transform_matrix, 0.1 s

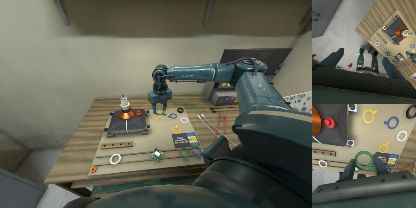R 439 -305 200, 0 -1 -100, -13 -99 0, 50. L 500 181 565, 0 0 -100, 0 -100 0, 110. Base. Head -34 39. Camera 100 -49 582, 64 -44 -62, -57 -82 0
right matrix: 0.991 -0.132 0.003 0.439 -0.132 -0.991 -0.005 -0.305 0.004 0.005 -1.000 0.200; gripper: 0.050
left matrix: 1.000 0.001 0.002 0.500 0.001 -1.000 -0.001 0.181 0.002 0.001 -1.000 0.565; gripper: 0.110
base: 0.000 0.000 0.000
head: -0.602 0.674

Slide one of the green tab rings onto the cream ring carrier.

right matrix: 0.953 -0.302 0.002 0.478 -0.302 -0.953 -0.006 -0.274 0.004 0.005 -1.000 0.229; gripper: 0.049
left matrix: 1.000 0.001 0.001 0.500 0.001 -1.000 -0.001 0.181 0.001 0.001 -1.000 0.564
head: -0.601 0.674
